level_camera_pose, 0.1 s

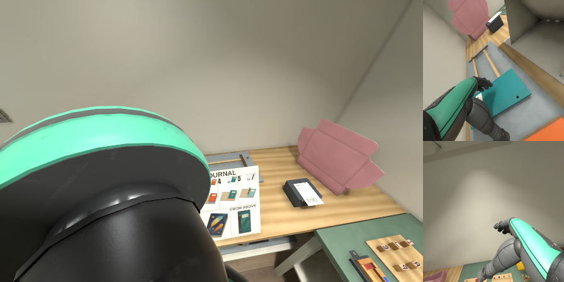R 546 -28 -248, 34 60 72, 94 -24 -24, 96, tips 15 -12 123, 21 106 124, 4 106 125, -13 107 122, -28 104 102. L -172 628 530, 0 100 0, -99 0 -15, 96, tips 15 14 122, 21 -109 122, 4 -110 123, -13 -111 119, -28 -108 100. Base. Head 58 38. Camera 693, 0 62 79, 100 0 0
R637493188534560572594476476096t500500500i500500500m500500500r500500500l500500500 L457657383500600500401500485096t500500500i500500500m500500500r500500500l500500500 B500500500 E500500

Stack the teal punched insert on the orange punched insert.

R636493188 L464659384501600501401501486096t500502499i500499499r500500501 E499500
